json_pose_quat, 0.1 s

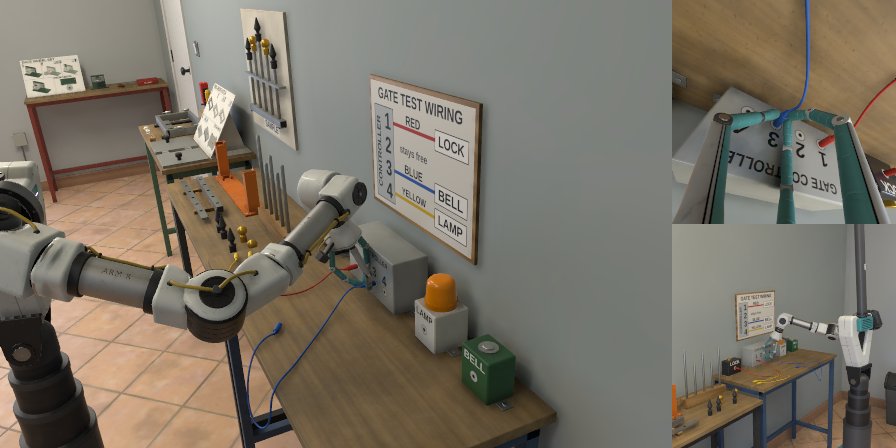R 744 -36 46, 35 17 -92, -18 98 11, 11, tips 0 -15 199, 10 7 198, -3 9 197. Base. Camera 389 -1188 720, 23 89 -39, 96 -27 -7
{"arm": {"position": [0.744, -0.036, 0.046], "rotation": [0.184, -0.079, 0.977, 0.072], "gripper": 0.011, "thumb": [0.000, -0.015, 0.199], "index": [0.010, 0.007, 0.198], "middle": [-0.003, 0.009, 0.197]}, "base": [0.000, 0.000, 0.000]}

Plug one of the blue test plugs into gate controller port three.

{"arm": {"position": [0.744, -0.036, 0.045], "gripper": 0.024, "thumb": [0.000, -0.021, 0.198], "index": [0.018, 0.010, 0.199], "middle": [-0.014, 0.011, 0.198]}}
